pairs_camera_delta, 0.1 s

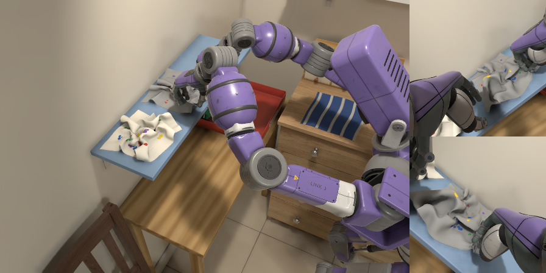R 11 -194 1287, 0 67 74, -93 -27 24, 0, tips 16 44 121, 22 57 124, 4 55 123, -13 53 122. L -36 -108 1131, 4 67 74, 85 37 -38, 33, tips 15 -23 124, 21 -71 125, 4 -72 125, -12 -71 122. Base. Camera 1168, -4 -68 -73

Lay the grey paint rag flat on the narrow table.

R: position x=+0 y=+0 z=+1 rotation rx=-0.1 ry=+0.1 rz=-0.2 thumb thumb_x=+1 thumb_y=+12 thumb_z=-5 index index_x=-1 index_y=-11 index_z=-4 middle middle_x=+0 middle_y=-3 middle_z=-1 ring ring_x=+0 ring_y=-1 ring_z=+0 | L: position x=+0 y=+0 z=+0 grip=-1 thumb thumb_x=+0 thumb_y=+0 thumb_z=+0 middle middle_x=+0 middle_y=+1 middle_z=+0 | base forward=+0 left=+0 turn_left=+0.0
